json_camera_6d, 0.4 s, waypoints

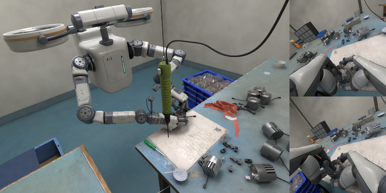R 192 109 889, 70 -6 71, 68 32 -66, 51, tips 16 14 125, 23 79 125, 6 81 125, -10 43 56, -22 42 51. L 191 89 885, 14 92 36, -86 -6 50, 0, tips 21 -44 80, 18 -46 124, 6 -44 75, -10 -40 66, -22 -39 60. Camera 614, -11 -84 -52
{"right": {"position": [0.192, 0.109, 0.889], "rotation": [0.192, -0.945, -0.265, 0.683, 0.323, -0.655], "gripper": 0.051, "thumb": [0.016, 0.014, 0.125], "index": [0.023, 0.079, 0.125], "middle": [0.006, 0.081, 0.125], "ring": [-0.010, 0.043, 0.056], "little": [-0.022, 0.042, 0.051]}, "left": {"position": [0.191, 0.089, 0.885], "rotation": [-0.487, 0.379, -0.787, -0.862, -0.065, 0.502], "gripper": 0.000, "thumb": [0.021, -0.044, 0.080], "index": [0.018, -0.046, 0.124], "middle": [0.006, -0.044, 0.075], "ring": [-0.010, -0.040, 0.066], "little": [-0.022, -0.039, 0.060]}}

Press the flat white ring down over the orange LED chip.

{"right": {"position": [0.193, 0.109, 0.889], "rotation": [0.191, -0.945, -0.265, 0.683, 0.322, -0.656], "gripper": 0.036, "thumb": [0.015, 0.023, 0.124], "index": [0.024, 0.075, 0.125], "middle": [0.006, 0.076, 0.124], "ring": [-0.011, 0.043, 0.056], "little": [-0.022, 0.042, 0.051]}, "left": {"position": [0.190, 0.084, 0.882], "rotation": [-0.487, 0.380, -0.786, -0.863, -0.066, 0.502], "gripper": 0.000, "thumb": [0.021, -0.044, 0.080], "index": [0.016, -0.052, 0.126], "middle": [0.006, -0.044, 0.075], "ring": [-0.010, -0.040, 0.066], "little": [-0.022, -0.039, 0.060]}}
